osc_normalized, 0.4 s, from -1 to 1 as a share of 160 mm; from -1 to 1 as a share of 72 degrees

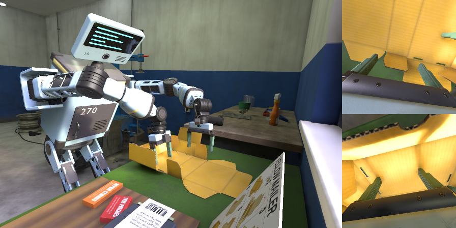R 552 32 17, 21 -1 -98, 5 100 0, 100. L 672 179 58, 6 -11 -99, -100 5 -7, 110. Base. Camera 1008 -647 375, -52 84 -18, 84 54 5

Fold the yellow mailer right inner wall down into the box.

[0.000, 0.000, 0.000, 0.000, 0.000, 0.000, -0.82, -0.095, 0.007, -0.080, 0.000, 0.000, 0.000, -1.00, 0.000, 0.000, 0.000]
